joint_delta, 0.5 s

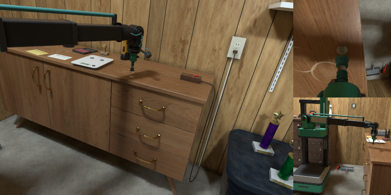R joints -69 89 200 200 0 -89 69, 367 820 37, 0 0 -100, 0 -100 0, 40. Torso joints 488. Camera 787 -72 366, -31 85 -44, 92 39 11

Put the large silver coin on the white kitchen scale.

R500478501501500522500500
